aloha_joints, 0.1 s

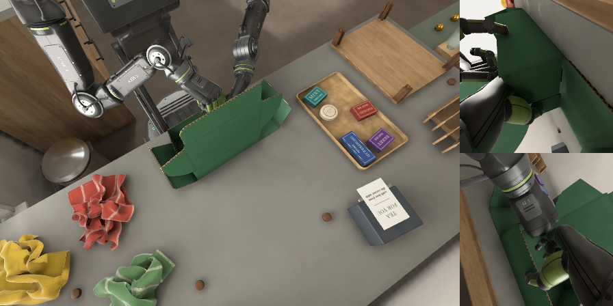R joints 20 12 -56 123 -1 -84 20, 373 33 71, 21 -6 -98, 77 62 13, 29, tips 15 17 124, 15 78 125, 7 44 75, -9 40 66, -21 39 59. L joints 5 40 -40 116 10 -23 -50, 465 114 54, 91 5 -42, -5 100 0, 0, tips 15 -41 124, 16 -53 125, 7 -45 62, -10 -43 56, -22 -42 51. Torso joints 409. Base. Camera 794 -122 741, -36 16 -92, 53 84 -6
[0.093, 0.698, -0.695, 2.020, 0.182, -0.401, -0.875, 0.00, 0.015, -0.041, 0.124, 0.016, -0.053, 0.125, 0.007, -0.045, 0.062, -0.010, -0.043, 0.056, -0.022, -0.042, 0.051, 0.344, 0.216, -0.975, 2.140, -0.013, -1.472, 0.352, 0.30, 0.015, 0.017, 0.124, 0.015, 0.078, 0.125, 0.007, 0.044, 0.075, -0.009, 0.040, 0.066, -0.021, 0.039, 0.059, 0.409, 0.000, 0.000, 0.000]

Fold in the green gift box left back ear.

[0.073, 0.685, -0.689, 2.001, 0.155, -0.375, -0.884, 0.00, 0.020, -0.061, 0.115, 0.020, -0.032, 0.115, 0.006, -0.044, 0.063, -0.010, -0.043, 0.056, -0.022, -0.042, 0.051, 0.345, 0.215, -0.975, 2.139, -0.011, -1.473, 0.351, 0.29, 0.014, 0.019, 0.125, 0.015, 0.078, 0.125, 0.007, 0.044, 0.075, -0.009, 0.040, 0.066, -0.021, 0.039, 0.060, 0.409, 0.000, 0.000, 0.000]
